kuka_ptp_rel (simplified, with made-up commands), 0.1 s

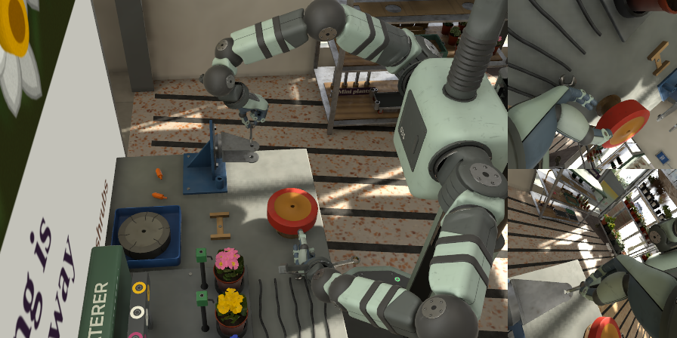R joints 127 -12 -9 69 -62 -92 -145, 473 -164 186, 1 -1 -100, -89 -46 -1, 2, tips 13 29 104, 13 50 105, 6 38 53, -8 36 47. L joints 100 68 41 123 10 -17 54, 369 117 58, 12 -99 3, 0 3 100, 48, tips 13 -9 104, 19 -70 106, 6 -70 105, -8 -34 55. Torso joints 762. Base. Camera 524 860 1082, -4 -69 -72, -100 4 2

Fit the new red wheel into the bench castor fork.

R: PTP_REL {A1 -0.05, A2 0.05, A3 0.00, A4 -0.07, A5 0.02, A6 -0.04, A7 -0.03}
R: GRIP(0.3)
L: PTP_REL {A1 -0.59, A2 -1.23, A3 0.37, A4 0.19, A5 -0.76, A6 1.07, A7 0.77}
L: GRIP(46.8)
L: SET_thumb({thumb_x -0.1, thumb_y -1.2, thumb_z 0.0})
